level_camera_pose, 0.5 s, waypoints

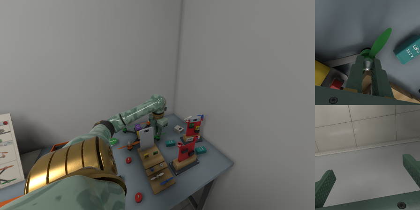R 440 366 -275, 0 100 0, -50 0 86, 110. L 3 440 503, 0 100 0, 72 0 -69, 14. Base. Head 60 26. Camera 503, 0 44 90, 100 0 0
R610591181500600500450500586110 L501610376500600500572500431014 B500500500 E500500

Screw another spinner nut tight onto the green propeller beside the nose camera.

L500610376500600500531500405029
